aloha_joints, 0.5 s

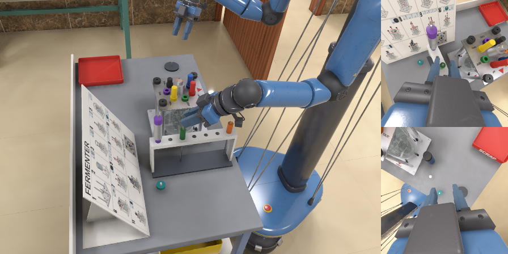R joints 25 2 112 23 -101 -57, 474 -302 228, 33 27 -90, 64 -77 0, 40. L joints 10 1 106 30 -73 -43, 563 192 236, 59 -39 -71, -54 -84 1, 25. Torso joints 834. Base. Camera 778 896 959, -21 -66 -72, -97 24 7
[0.176, 0.012, 1.858, 0.531, -1.282, -0.744, 0.26, 0.430, 0.030, 1.954, 0.403, -1.767, -1.002, 0.43, 0.834, 0.000, 0.000, 0.000]

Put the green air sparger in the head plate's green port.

[0.163, 0.006, 1.792, 0.530, -1.202, -0.766, 0.26, 0.430, 0.030, 1.953, 0.403, -1.766, -1.002, 0.43, 0.834, 0.000, 0.000, 0.000]
